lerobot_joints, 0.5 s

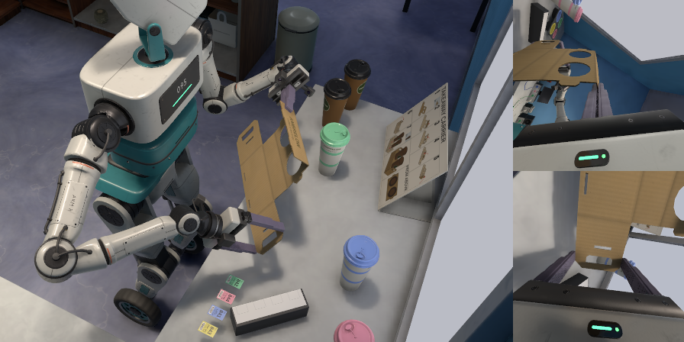R joints 40 71 -61 130 -141 35 -54, 482 -161 143, 65 50 -57, 48 31 82, 111. L joints 4 10 21 124 -72 79 80, 404 133 342, 32 -92 22, 56 37 74, 2. Torso joints 385. Base. Camera 722 -887 1334, -23 60 -77, 91 42 5
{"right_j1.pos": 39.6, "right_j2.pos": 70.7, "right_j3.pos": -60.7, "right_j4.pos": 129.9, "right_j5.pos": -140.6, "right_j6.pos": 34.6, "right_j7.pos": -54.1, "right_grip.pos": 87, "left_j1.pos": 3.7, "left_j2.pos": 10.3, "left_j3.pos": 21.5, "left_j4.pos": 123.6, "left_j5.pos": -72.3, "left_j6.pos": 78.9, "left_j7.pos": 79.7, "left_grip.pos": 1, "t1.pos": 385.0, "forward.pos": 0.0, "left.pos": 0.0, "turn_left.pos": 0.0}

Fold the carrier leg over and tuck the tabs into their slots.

{"right_j1.pos": 39.5, "right_j2.pos": 69.1, "right_j3.pos": -60.8, "right_j4.pos": 130.2, "right_j5.pos": -142.3, "right_j6.pos": 38.8, "right_j7.pos": -52.4, "right_grip.pos": 79, "left_j1.pos": 4.8, "left_j2.pos": 12.0, "left_j3.pos": 20.9, "left_j4.pos": 127.5, "left_j5.pos": -76.2, "left_j6.pos": 85.8, "left_j7.pos": 55.1, "left_grip.pos": 0, "t1.pos": 385.7, "forward.pos": 0.0, "left.pos": 0.0, "turn_left.pos": 0.0}
